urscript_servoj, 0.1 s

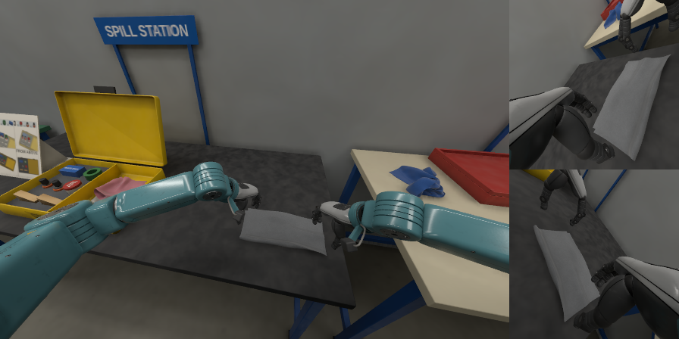R joints 82 50 -86 122 49 -63 51, 479 -138 90, -1 0 -100, 89 46 -1, 68, tips 15 5 124, 21 88 125, 4 88 125. L joints 66 37 -65 113 44 -74 40, 510 98 90, 1 0 -100, -88 47 0, 68, tips 15 -5 124, 21 -88 126, 4 -88 125. Torso joints 281. Base. Camera 164 15 530, 79 14 -60, 17 -99 0
servoj([1.4384, 0.8756, -1.5065, 2.1267, 0.8530, -1.0974, 0.8988]) # right
rq_move(75) # right
set_thumb([0.015, 0.005, 0.124]) # right
set_index([0.021, 0.088, 0.125]) # right
set_middle([0.004, 0.088, 0.125]) # right
servoj([1.1593, 0.6541, -1.1411, 1.9733, 0.7724, -1.2901, 0.6999]) # left
rq_move(75) # left
set_thumb([0.015, -0.005, 0.124]) # left
set_index([0.021, -0.088, 0.126]) # left
set_middle([0.004, -0.088, 0.125]) # left
set_torso([0.281])
set_base([0.000, 0.000, 0.0000])

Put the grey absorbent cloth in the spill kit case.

servoj([1.4749, 0.9004, -1.5425, 2.0852, 0.9727, -0.9720, 0.6895]) # right
set_middle([0.004, 0.089, 0.125]) # right
servoj([1.1840, 0.6623, -1.1447, 1.8963, 0.8996, -1.1863, 0.4848]) # left
set_index([0.021, -0.088, 0.125]) # left
